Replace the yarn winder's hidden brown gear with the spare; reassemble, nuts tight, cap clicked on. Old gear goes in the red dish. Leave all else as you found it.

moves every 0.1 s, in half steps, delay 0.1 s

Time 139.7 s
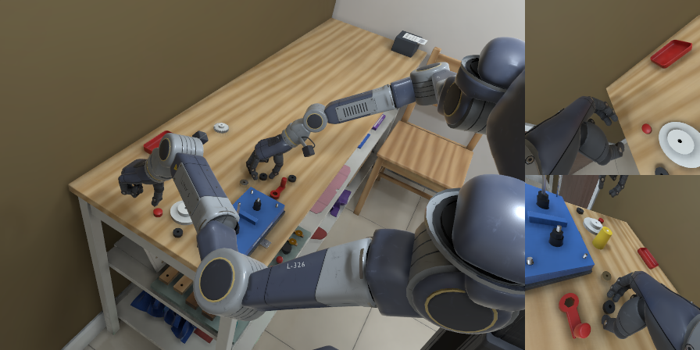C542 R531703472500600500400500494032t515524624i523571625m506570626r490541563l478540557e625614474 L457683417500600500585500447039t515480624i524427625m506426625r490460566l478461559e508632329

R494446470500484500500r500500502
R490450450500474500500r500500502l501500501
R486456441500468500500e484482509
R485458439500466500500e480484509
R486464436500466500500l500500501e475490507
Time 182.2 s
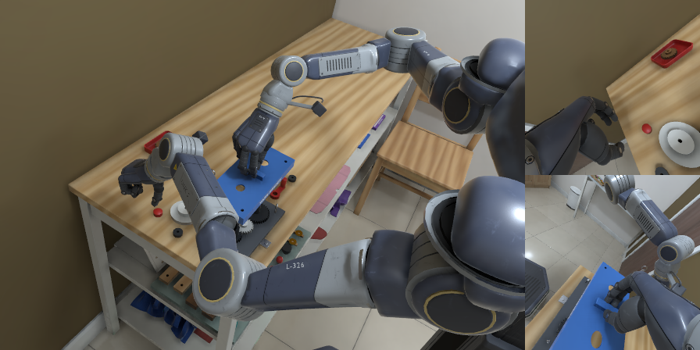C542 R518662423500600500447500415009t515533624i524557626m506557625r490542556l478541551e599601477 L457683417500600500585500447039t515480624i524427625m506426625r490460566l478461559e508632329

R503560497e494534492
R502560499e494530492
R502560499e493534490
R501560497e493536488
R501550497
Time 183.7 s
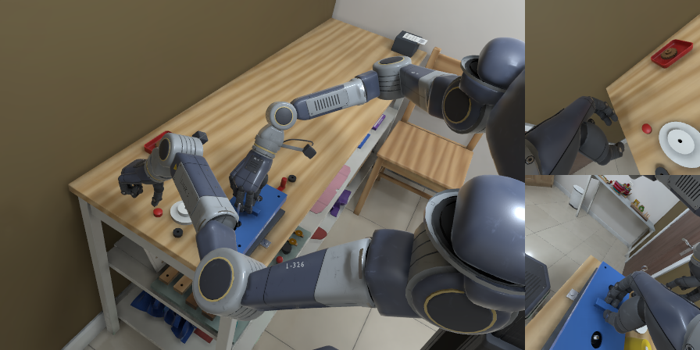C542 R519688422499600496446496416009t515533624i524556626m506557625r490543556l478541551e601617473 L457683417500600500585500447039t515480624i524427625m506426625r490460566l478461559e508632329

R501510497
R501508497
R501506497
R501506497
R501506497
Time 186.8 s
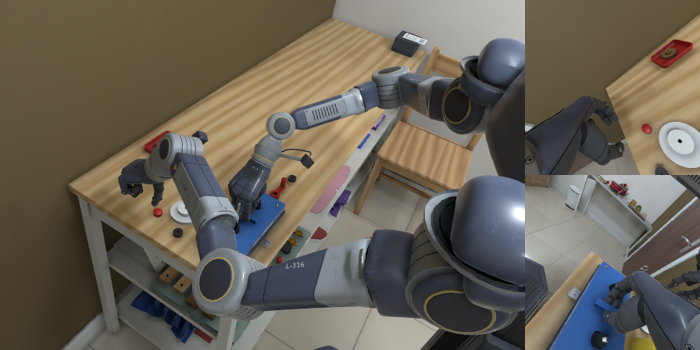C542 R518694422498600496445496417009t515533624i523556625m506557625r490543556l478541551e600620471 L457683418500600500585500447039t515480624i524427625m506426625r490460566l478461559e508632329

R503502501
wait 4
R501500497
R502502499
hold
hold
hold
R503500497
R507498495
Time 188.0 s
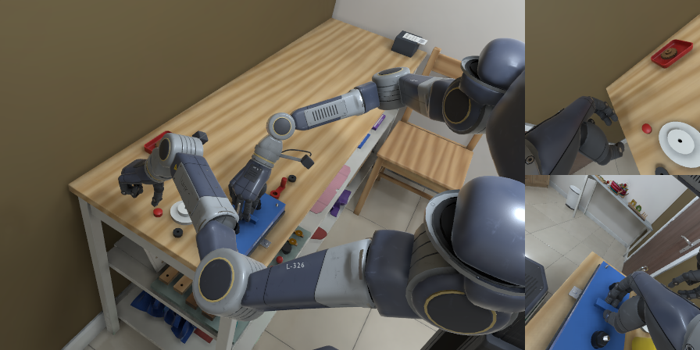C542 R518695422498600496445495417009t515533624i523556625m506557625r490543556l478541551e601621471 L457683417500600500585500447039t515480624i524427625m506426625r490460566l478461559e508632329

R507498497
R507498501
R503498503
R502500504
R499498503
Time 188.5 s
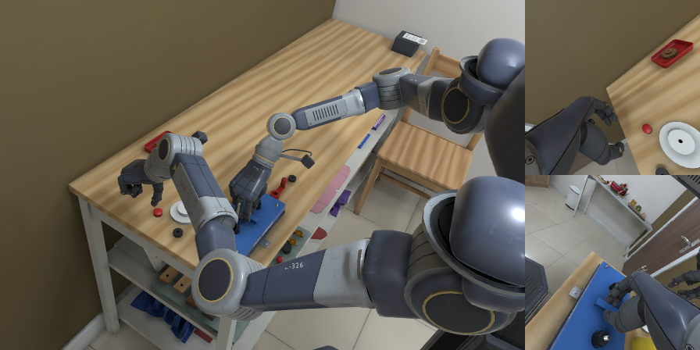C542 R519695422498600496445495417009t515533624i523557626m506557625r490543556l478541551e601621471 L456683417500600500585500447039t515480624i524427625m506426625r490460566l478461559e508633329

R496498500e488496498
R497500497e489496500
R499498494e493500499
R501498493e497502499
R503498492e499502498
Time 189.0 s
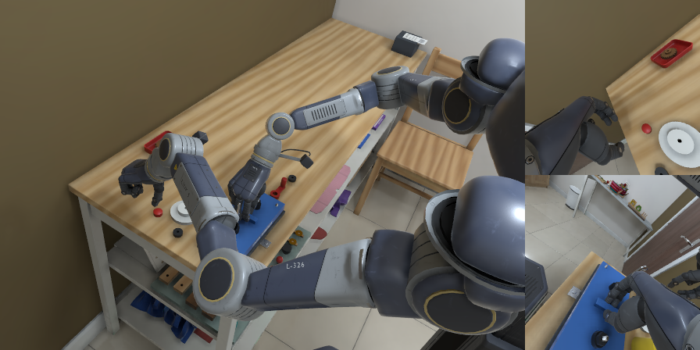C542 R518695422499600496445496417009t515533624i523556626m506557625r490543556l478541551e600620471 L457683418500600500585500447039t515480624i524427625m506426625r490460566l478461559e508632329

R505498496e502502499
R504500500t504520493m500493497e502502499
Re499502498
hold
hold
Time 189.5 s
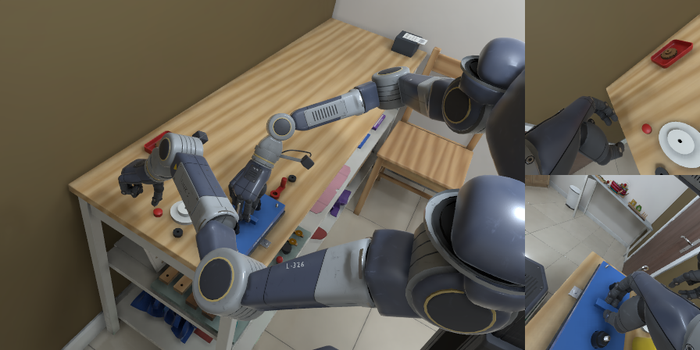C542 R519695422498600496445495417009t515533624i523556625m507557625r490543556l478541551e601621471 L457682417500600500585500447039t515480624i524427625m506426625r490460566l478461559e508632329

hold
Rt503517495i498487495
Rt501507498i500495498m500497499
Rt500499500i500501500m500501500
Rt500499500i500502500m500502500
Rt500498500i499503500m500503500
Rt500497500i499504500m500504500
Rt501490500i500512500m500511500r500499502l500500502
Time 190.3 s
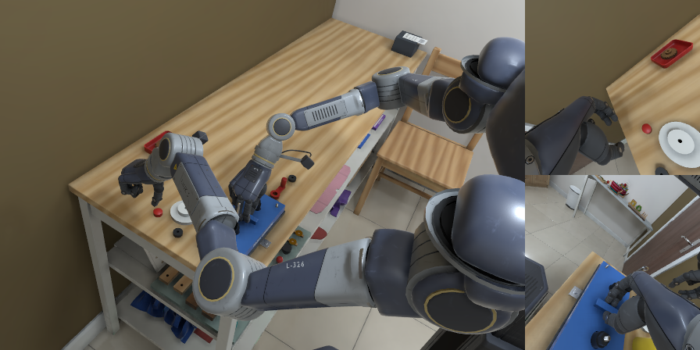C542 R519695422498600496445495417014t514530624i522559626m507560625r490543556l478541551e601621471 L457683417500600500585500447039t515480624i524427625m506426625r490460566l478461559e508632329

Rt501487500i501516500m500515500r500498506l500499503
Rt500491500r500499505l501497504
Rt500496500m500509500r500499503l501498505
Rm500506500r500500502l500500503
Rr500500502l500500503
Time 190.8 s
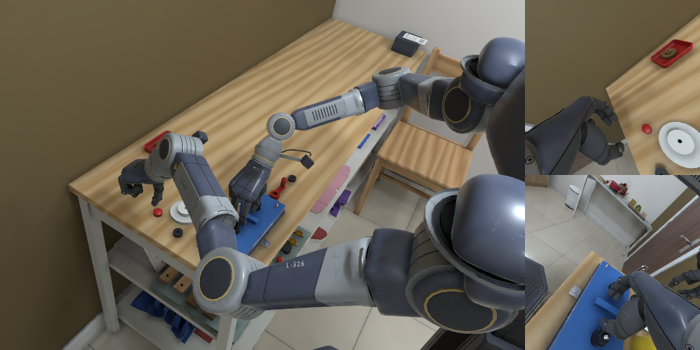C542 R519695422498600495445495417041t515519624i523575626m506575625r490541562l479539556e601621471 L457683418500600500585500447039t515480624i524427625m506426625r490460566l478461559e508632329

Rm500503500r500500502
R503480497t500499500m500503500r500500502
R502456499r500500502l501500502
R505440511501506502500r500500502e510464518
R509436527500516500500e525456522
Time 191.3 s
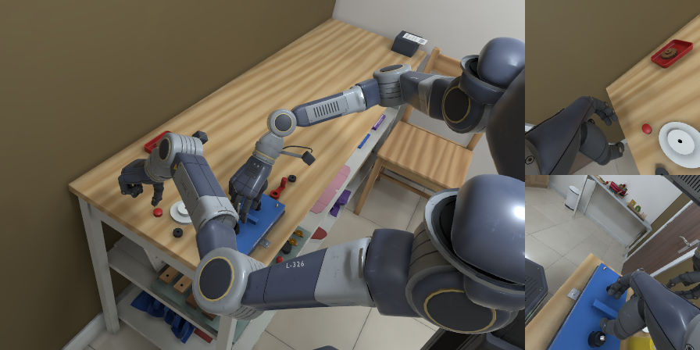C542 R519689423498600495444495417044t515518624i523576626m506578625r490541565l479539559e602616473 L457683418500600500585500447039t515480624i524427625m506426625r490460566l478461559e508632329

R514456544502524499500m500499500r500499501
R515484556502530499500m500498500
R515500561501534497500
R516502563501536497500m500498500e541488504
R517508560502534499500e538486503
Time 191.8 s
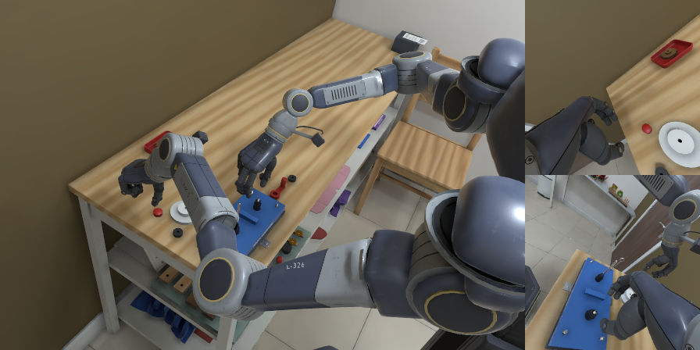C542 R522682437498600497424497435043t515518624i523576626m506576625r490540566l479539560e614610476 L457683417500600500585500447039t515480624i524427625m506426625r490460566l478461559e508632329

R517516560502534499500e535492500
R517520560502536499500e530498498
R518526562502534499500e525500498
R518528562502534499500
R515526561502534499500
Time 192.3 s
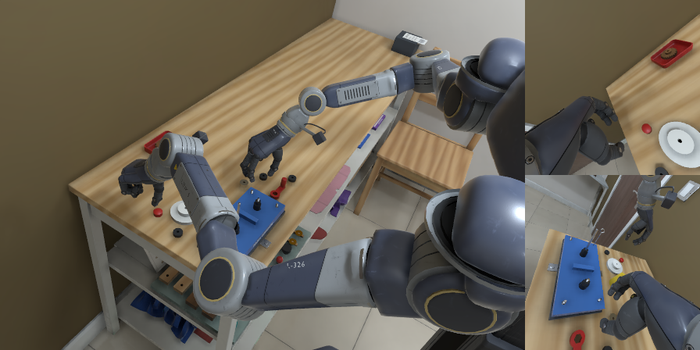C542 R527688455499600498407498464043t515518624i523576626m506575625r490540566l479539560e624609476 L457683417500600500585500447039t515480624i524427625m506426625r490460566l478461559e508632329

R516530558501534497500
R515536556503534497500
R513538545504526498500e499508498
R508536529502516499500e496516495
R505524513500508500500e494514496
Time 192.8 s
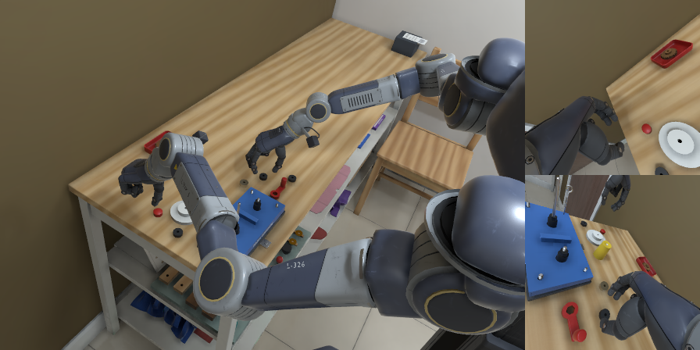C542 R531697470500600500400500492043t515518624i523576626m506575625r490540566l479539560e626611475 L457683418500600500585500447039t515480624i524427625m506426625r490460566l478461559e508632329

hold
hold
hold
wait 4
R501496497
hold
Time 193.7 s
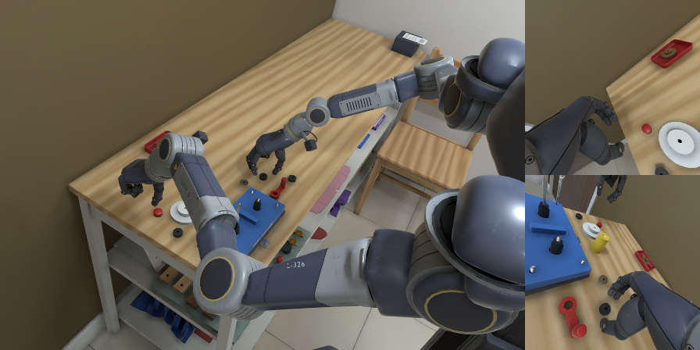C542 R531700471500600500400500494043t515518624i523576626m506575625r490540566l479539560e626612474 L457683418500600500585500447039t515480624i524427625m506426625r490460566l478461559e508632329

hold
hold
R499510498t500503500i500498500m500499500
R499522498t501510498i500495499m500496499r500501498l500500498
R499524498503502501500t500505499i500497499m500498499r500500499l500500499
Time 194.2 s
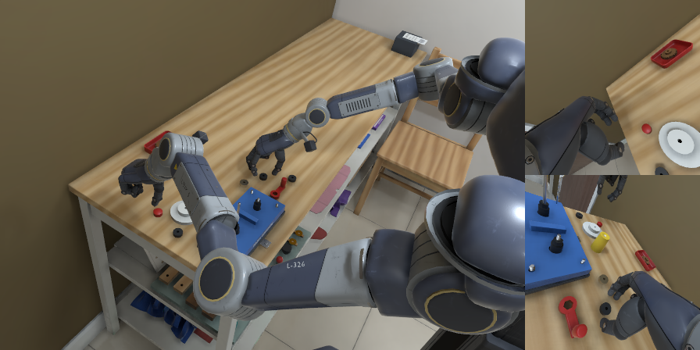C542 R531702471500600499400500494038t515521624i523574625m506574625r490540566l479539560e625614474 L457683418500600500585500447039t515480624i524427625m506426625r490460566l478461559e508632329

R499518498t500499500i501500500m501500500r500500501
R499510498m500501501r500500501l500500501
R502502499m500501501
hold
Rt500499500
Rt500504500i500496500m500496500
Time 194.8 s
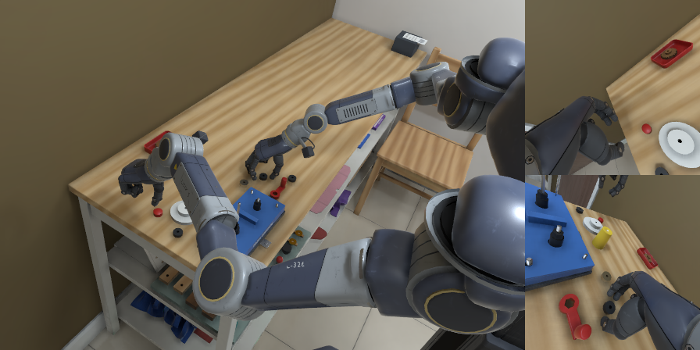C542 R531705472500600501400500495038t515520624i524573625m506574625r490540566l479539560e625615473 L457683418500600500585500447039t515480624i524427625m506426625r490460566l478461559e508632329

Ri500495500m500495500
Rt500504500i500495500m500495500
Rt500504500i500495500m500495500
Ri500495500m500495500
Rt500503500i500495500m500495500
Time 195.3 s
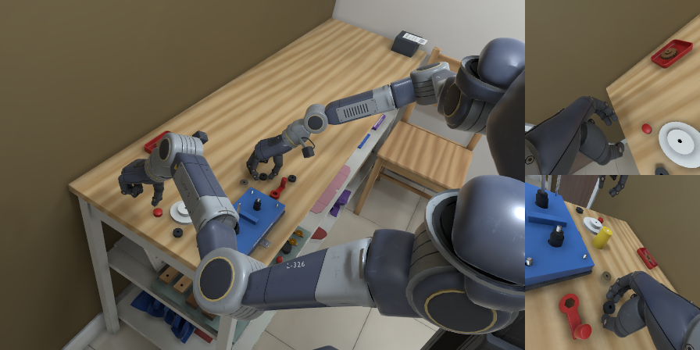C542 R531705472500600501400500495025t515526624i524566625m506566625r490540566l479539560e625615473 L457683418500600500585500447039t515480624i524427625m506426625r490460566l478461559e508632329

Rt500503500i500495500m500495500
Rt500504500i500495500m500495500
Rt500501500i499494500m500495500
Ri499498499m500499499
Rt500507499i499498499m500498499r500500499l500500499
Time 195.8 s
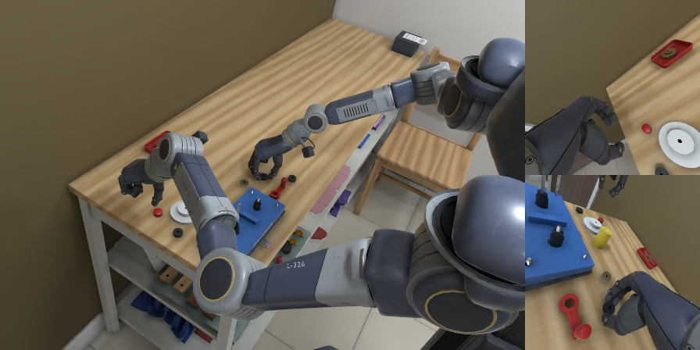C542 R531705472500600501400500495019t515526625i524560626m506561626r490540566l479539560e625615473 L457683417500600500585500447039t515480624i524427625m506426625r490460566l478461559e508632329

Rt501513497i499497498m500497498r500500497l501500497
R501496497t501513496i499495498m500496498
R499478494t501513497i499493498m500494498r500500497l501501497
R496456486t500511497r500500497l501500497
R490446465e493462514
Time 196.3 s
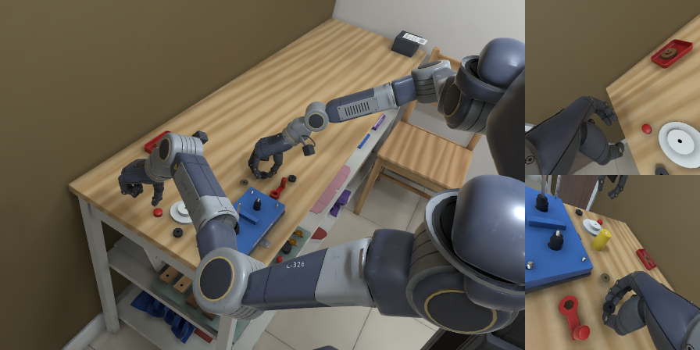C542 R530700471500600501400500495017t515529624i524561625m506561625r490540562l479540556e625612474 L457683418500600500585500447039t515480624i524427625m506426625r490460566l478461559e508632329

R480446443r500500497l500500498
R475450426
R472456419t501512497r500500497l500500498
R473472420
R477490430r499501498l500501498
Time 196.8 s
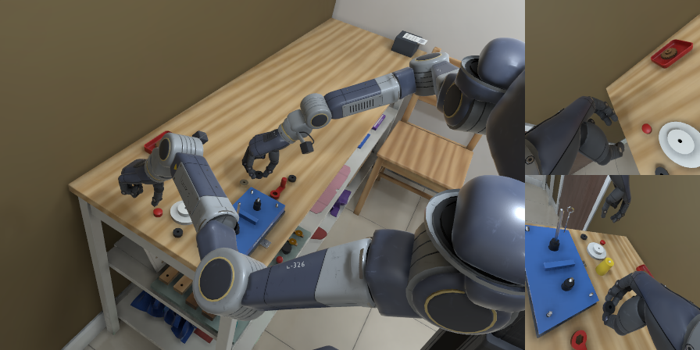C542 R523688452500600501400500495017t515529624i524561625m506561625r491540558l479539553e621612475 L457683417500600500585500447039t515480624i524427625m506426625r490460566l478461559e508632329

R485510454
R496522480
R499516494r500501499l500501499
hold
hold
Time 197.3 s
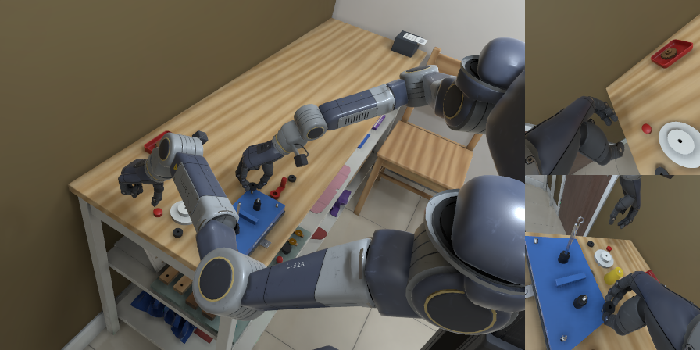C542 R521691446500600501400500495017t515529624i524561625m506561625r490542556l478541551e618618473 L457683418500600500585500447039t515480624i524427625m506426625r490460566l478461559e508632329

Rr500502499
hold
R504500498
R504504500
R502506499
R501508497
R501508497e492498501
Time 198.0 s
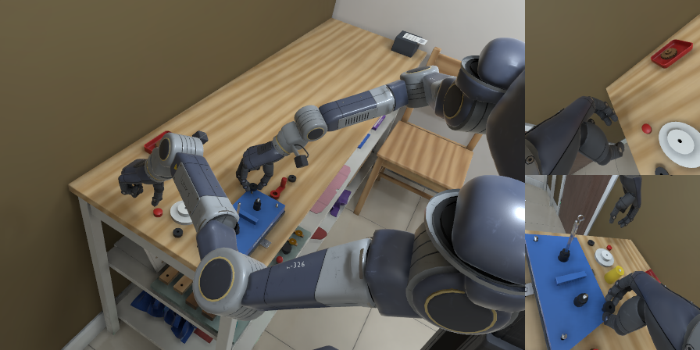C542 R522693446500600501400500495017t515529624i524561625m506561625r490543556l478541551e619619473 L457683417500600500585500447039t515480624i524427625m506426625r490460566l478461559e508632329

R501508497
R502508499
R502508499
hold
hold
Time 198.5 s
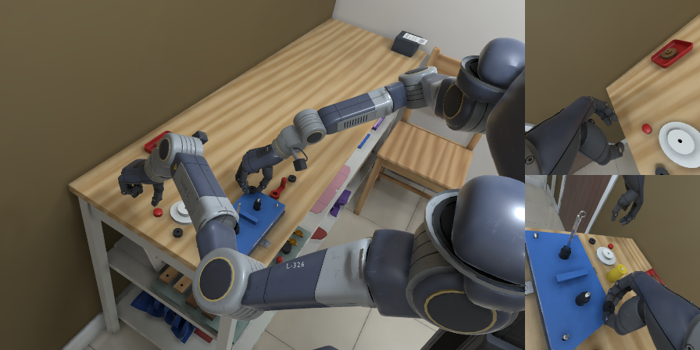C542 R521695446500600501400500495017t515529624i524562626m506561625r490543556l478541551e618619473 L457683417500600500585500447039t515480624i524427625m506426625r490460566l478461559e508632329

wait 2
Rt501509498i499495499m500495498
Rt500503499i500498499m500498499
Rt500499500i500501500m500501500
Rt500498500i500502500m500502500
R501500497t500497500i500503500m500503500
Rt500496500i500504500m500504500
Rt500497500i499505500m500505500r500498504l500500503
Rt500499500i499503500r500499504l500499503
Rr500498507l501498506
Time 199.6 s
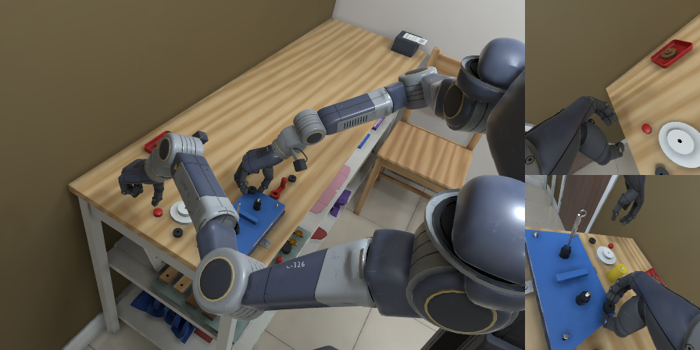C542 R522695446500600501400500495029t515525624i524568626m507568626r490542559l478541553e618619473 L457683418500600500585500447039t515480624i524427625m506426625r490460566l478461559e508632329

Rl500499504
Rr500500504l500500503
Rr500500502l500500502
R507500495500498500500r500500502
R522500475
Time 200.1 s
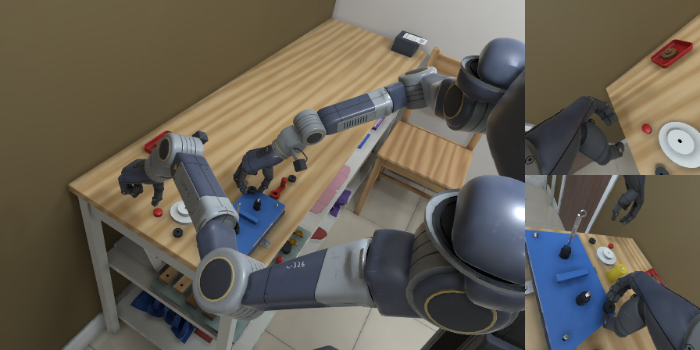C542 R522695446500600501400500494029t515525624i523568626m507568626r490541565l478540558e618619473 L457683417500600500585500447039t515480624i524427625m506426625r490460566l478461559e508632329

R536498461l500500501
R526498489m500497499r500500501
R509500531499500498500m500492498
R503500558m499491497
R499502564m497486496l501499501
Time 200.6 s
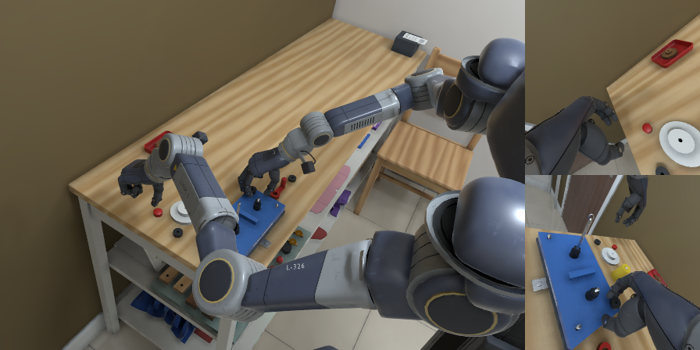C542 R525695446499600499400499493036t515525624i525574627m508577627r490541566l478540559e621617473 L456683417500600500585500448039t515480624i524427625m506426625r490460566l478461559e508632329

R472502547i499494499m498485496e460474513
R445502513i498489498m499496499e435494506
R456498473i499496499m500502501e453516496
R487498449i500499500m501505502e486530488
R501496441i500501500e498534486
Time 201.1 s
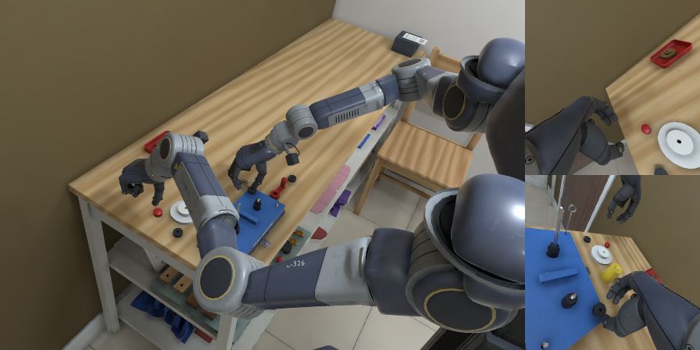C542 R517696448501600501400501494029t509523624i523567625m506567625r490541566l479539560e613617474 L457683418500600500585500447039t515480624i524427625m506426625r490460566l478461559e508632330

R507496436t506502500e500534485
R535496455t512509500i500501500e531520491
R561498489t508510499e558500497
R544500522t501503500
R513500547t499500500
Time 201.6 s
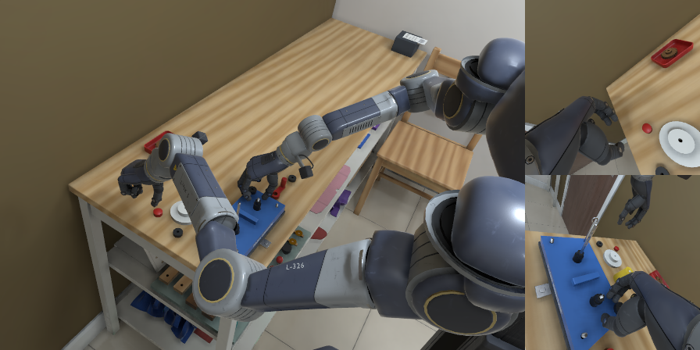C542 R526695441500600500400500494028t517527624i524568625m508571626r490541566l479539560e621619472 L457682417500600500585500447039t515480624i524427625m506426625r490460566l478461559e508632329

R501502565t498499500
R499502568m497490497
R472502547t499499500m498488496
R444502511i498490499m499496499
R456498473m500501500e453514496
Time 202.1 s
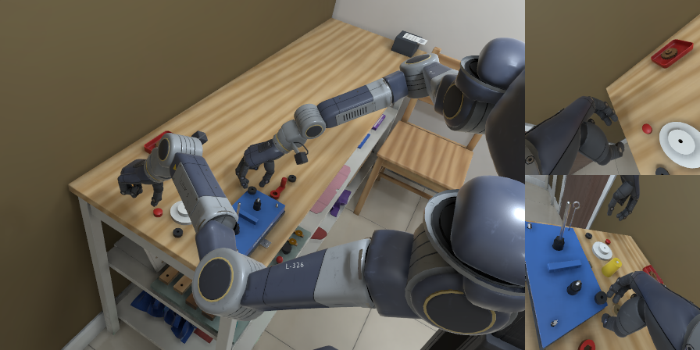C542 R519696452500600500400500494027t515525624i524569625m506566624r490541566l479539560e614613475 L457682418500600500585500447039t515480624i524427625m506426625r490460566l478461559e508632330

R490496450i500499500m500502501e485524491
R501496441i500501500e499534487
R507498436t506502500e498534486
R534496453t512508500
R561498489t509510499
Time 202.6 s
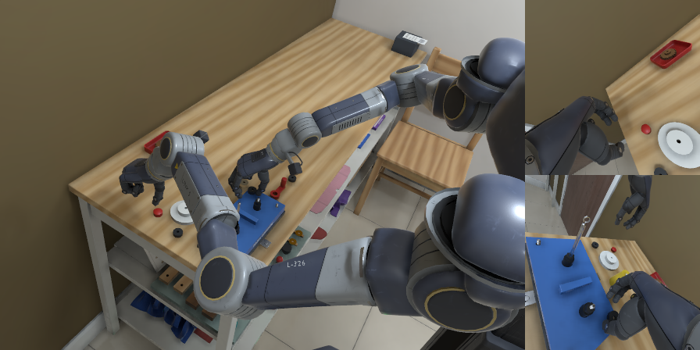C542 R521695440500600500400500494030t515524624i524568625m506568625r490541566l479539560e615619473 L457682418500600500585500447039t515480624i524427625m506426625r490460566l478461559e508632329

R545500524t501502500
R513498547
R501500565
R498502566m498489497
R471504545t499500500m499488497e457472512
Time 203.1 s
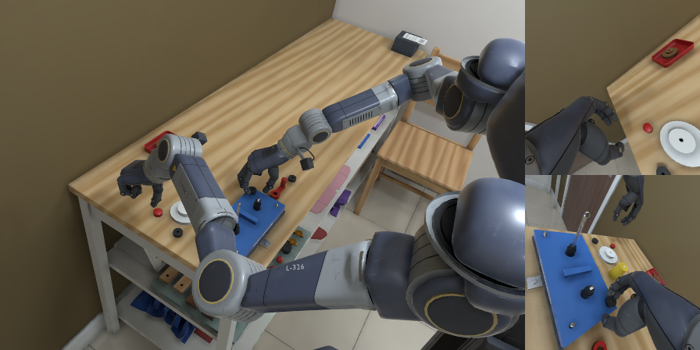C542 R525695450500600500400500493033t516525624i526577626m506570625r490541566l479539560e619611475 L456683417500600500585500448039t515480624i524427625m506426625r490460566l478461559e508632329

R444502511i498489498m500497499e432494503
R456496473i499496499m500501500e455516495
R490496450i500499500m500502501e489532489
R501496441i500501501m500502501e501538487
R506498437t506501500e500536485
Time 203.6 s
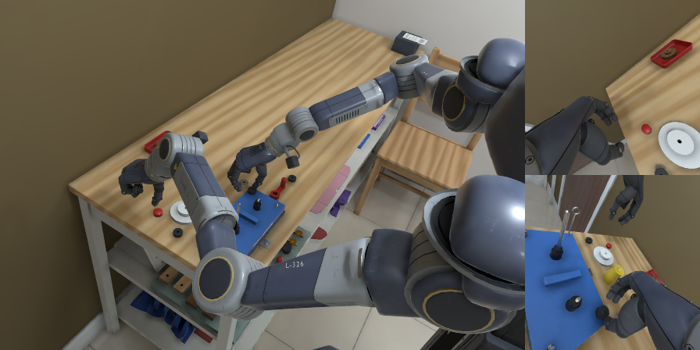C542 R518696446501600501400501494034t505519624i524568625m506568625r490541566l479539560e612615475 L457683418500600500585500447039t515480624i524427625m506426625r490460566l478461559e508632330

R534496453t512507500e528522490
R560498488t509510500e556502498
R544500522t502503500
R513498547t499500500
R501500565t498499500m499496499
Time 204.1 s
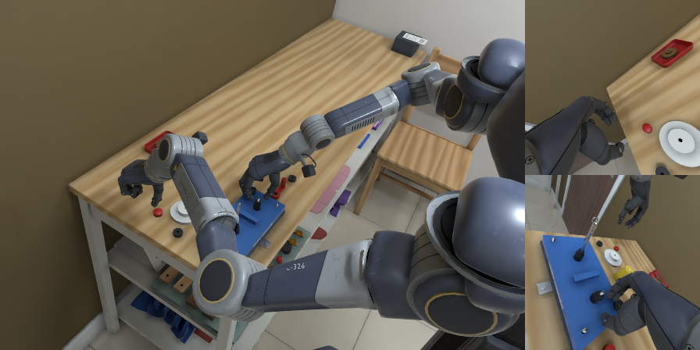C542 R526695443499600499400499493032t517526624i524568626m508577627r490541566l479539560e619614474 L457682417500600500585500448039t515480624i524427625m506426625r490460566l478461559e508632329

R500502565m498490498
R472504547i498495499m499488497
R445502513i498490498m500497499
R456498473m500501500
R487498449i500499500e487530490
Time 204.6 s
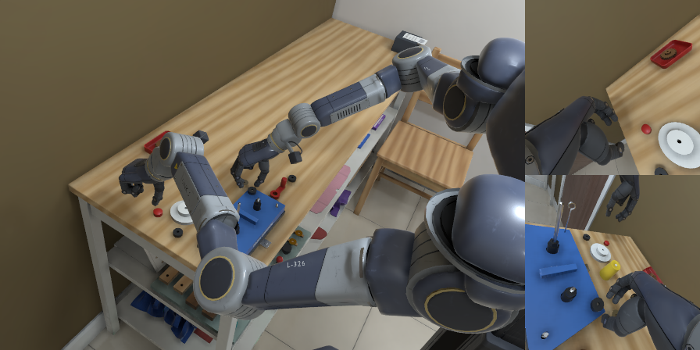C542 R517696451500600500400500494027t515525624i524567625m506567625r490541566l479539560e610610476 L457683418500600500585500447039t515480624i524427625m506426625r490460566l478461559e508632330

R501496441i500501500e497534488
R503496440e497532488
R516496476t512508500i500501500
R527496523t509512499
R523500529t502504499
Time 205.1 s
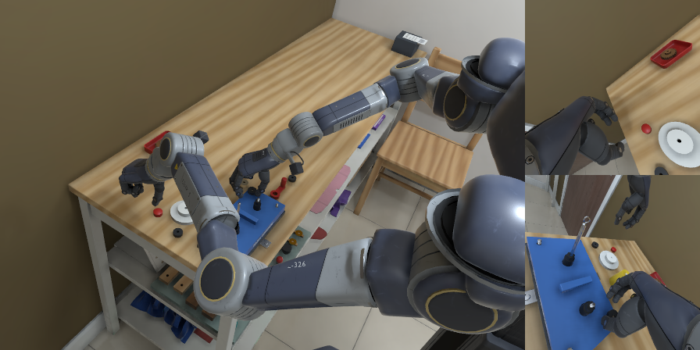C542 R521695445500600500400500494028t517526624i524568625m506568625r490541566l479539560e614614475 L457683417500600500585500447039t515480624i524427625m506426625r490460566l478461559e508632329

R509500511t499501500
Rt498498500
hold
R504498494
R521498474
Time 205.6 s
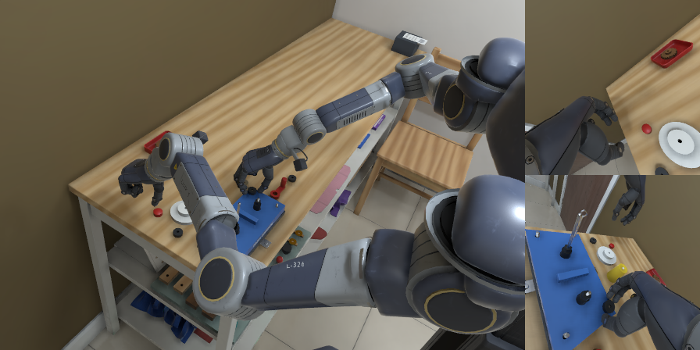C542 R522695446500600500400500494028t516525624i524568625m506568625r490541566l479539560e615613475 L457683417500600500585500447039t515480624i524427625m506426625r490460566l478461559e508632329

R536498461
R525498492
R509500531m500493498
R503502558m499491497e484450518
R499502564m498487497
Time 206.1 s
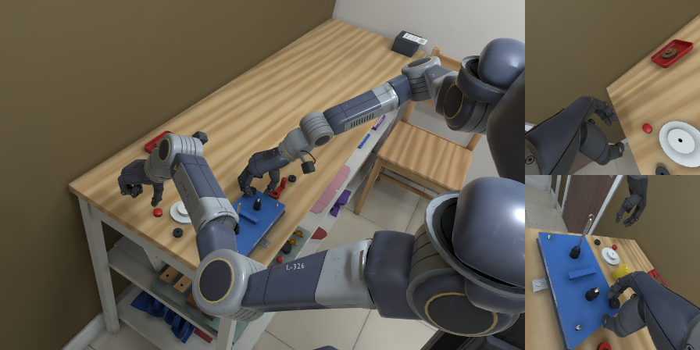C542 R525695446499600499400499493035t515525624i525573626m507577627r490541566l479539560e618611476 L456682417500600500585500448039t515480624i524427625m506426625r490460566l478461559e508632329

R471502545m499486496
R445502513i498490499m500496500
R457498475m500502501
R490498450i500499500
R501496441
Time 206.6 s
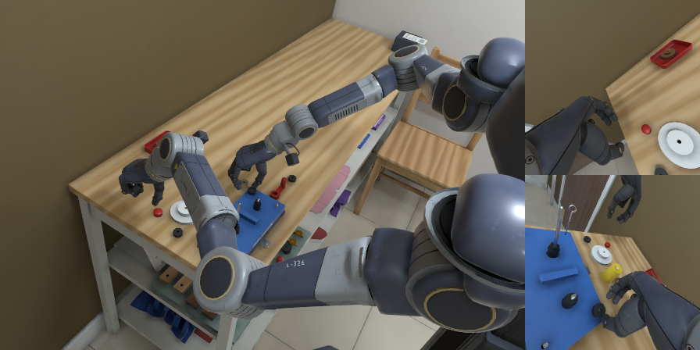C542 R517696448501600501400501494029t509524624i524567625m506567625r490541566l479539560e610611476 L457683418500600500585500447039t515480624i524427625m506426625r490460566l478461559e508632330

R507496436i500501500m500502500
R536496452t514506501
R561496480t516511500e556504498
R544500522t503504500e538476508
R513500545t499500500e502458514
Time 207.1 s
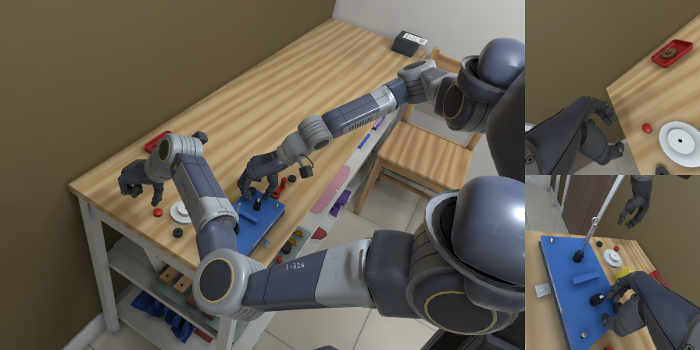C542 R526695441499600500400499493029t518527624i524568625m507572626r490541566l479539560e618614475 L457682417500600500585500447039t515480624i524427625m506426625r490460566l478461559e508632329

R501502565t497499500m499496499
R497502575m498493499
R470502552m497487497
R445506528m499490498
R456502479i499496499m500499499
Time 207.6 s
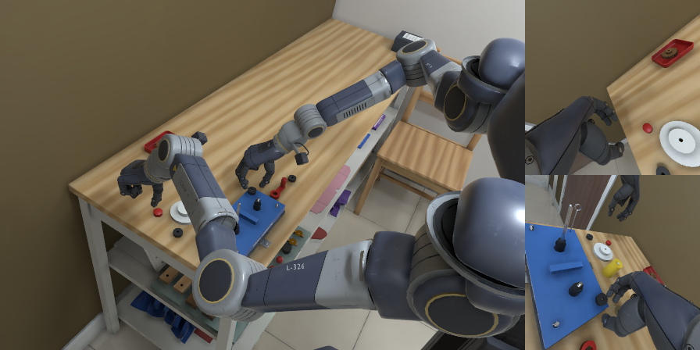C542 R519696452500600500400500494027t515526624i524569625m506566625r490541566l479539560e609606477 L457683418500600500585500447039t515480624i524427625m506426625r490460566l478461559e508632330

R489498453i500499500m500502501
R502494438e502540488
R504494438e498532490
R518496471t515501502
R532496504t521502503
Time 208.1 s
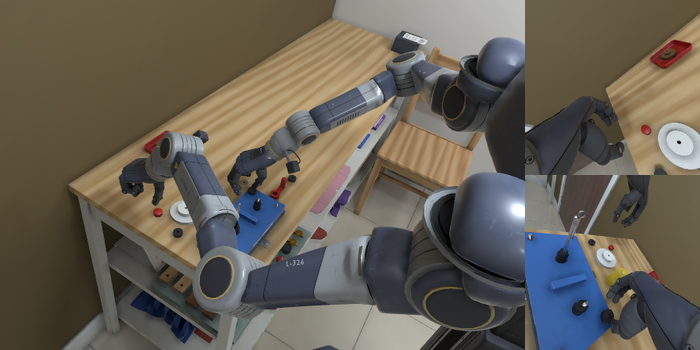C542 R519696445500600501400500494030t500523623i524568625m506568625r490541566l479539560e610612476 L457683418500600500585500447039t515480624i524427625m506426625r490460566l478461559e508632329

R525496509t524504502
R509496507t509503500
Rt499500500
Rt494499500
hold
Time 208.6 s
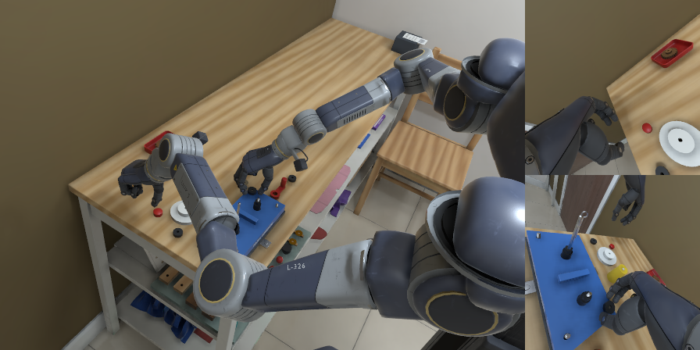C542 R522695446500600500400500494027t518526625i524568625m506568625r490541566l479539560e613610476 L457683417500600500585500447039t515480624i524427625m506426625r490460566l478461559e508632329

hold
R503498497
hold
R502500499
hold
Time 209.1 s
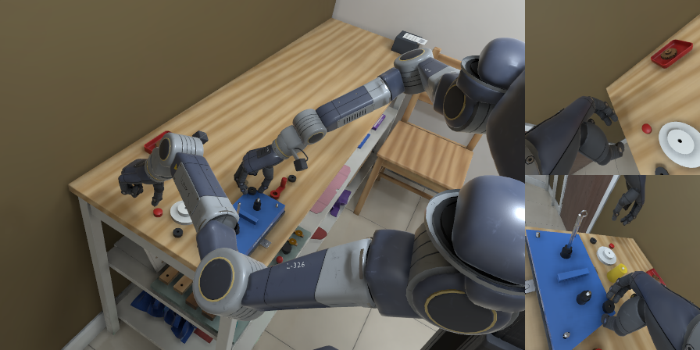C542 R522695446500600500400500494028t516525625i524568625m506568625r490541566l479539560e613610476 L457682417500600500585500447039t515480624i524427625m506426625r490460566l478461559e508632329

hold
R501498497
R502500495502500504500t500507500i500495500m500495500
R503504492503500512500
R502504495504500514500t500507500i500495500m500495500
Rt500502500i500495500m501500500
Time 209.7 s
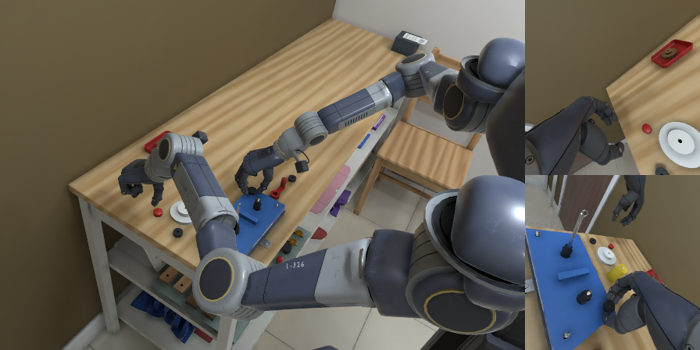C542 R522696446495600502400495494020t515529625i524564625m506565626r490541566l479539560e618615474 L457683417500600500585500447039t515480624i524427625m506426625r490460566l478461559e508632329

Rt500502499i500494500
Rt501508498i499497499m500495498l500500499
R501504497t502520494i498493497m499490496r500500497l500500498
Rt503530489i498489495m499486494l501500497
R501504497500510500500t504531487i498488495m499486493r500500497
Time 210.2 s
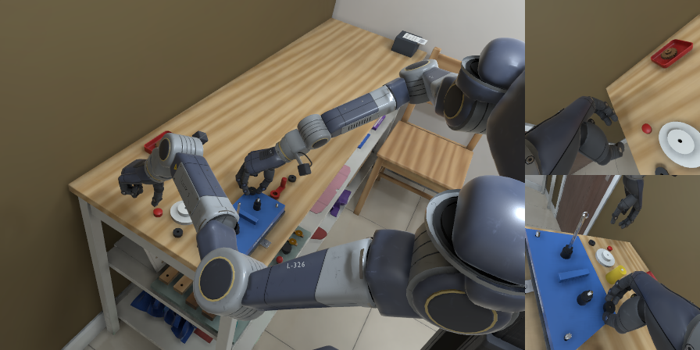C542 R522696446493600502400494494016t514531625i524561625m506563625r490541565l479539559e618616474 L457683417500600500585500447039t515480624i524427625m506426625r490460566l478461559e508632330

R501502497498524501500t504530488m499485494r500500497l501501497
R501502497498534501500e527568462
R502502499498538501500r500500497l500500498
R502502499498540501500t507528488m501485493r500500497l500500498
R502502499498540501500
